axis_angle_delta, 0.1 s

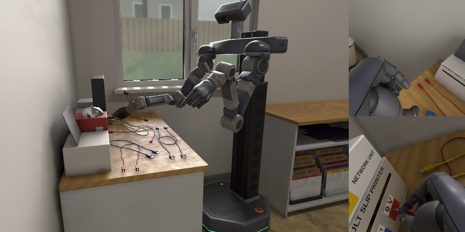R 664 -436 803, 85 -17 -50, -26 -96 -12, 0, tips 12 40 123, 17 51 125, 6 43 70, -10 41 62, -22 40 56. L 526 266 996, 56 -46 -68, -64 -77 -1, 19, tips 15 -23 124, 15 -71 125, 6 -43 74, -10 -40 66, -22 -39 59. Base. Camera 1008 1091 1175, -46 -86 -23, -88 47 0

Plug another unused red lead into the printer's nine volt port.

right position: -0.1 0.0 0.2; rotation: -0.73 0.61 -0.29 0.8; gripper: 1.4; thumb: 0.2 -1.4 0.1; index: -0.2 1.7 0.1; middle: 0.0 0.0 0.4; ring: 0.0 0.0 0.4; little: 0.0 0.0 0.1
left position: 0.0 0.0 0.0; gripper: 1.9; thumb: 0.0 0.0 0.0; index: 0.0 0.0 0.0; middle: 0.0 0.0 0.0; ring: 0.0 0.0 0.0; little: 0.1 -0.1 -0.1
base: 0.0 0.0 0.0
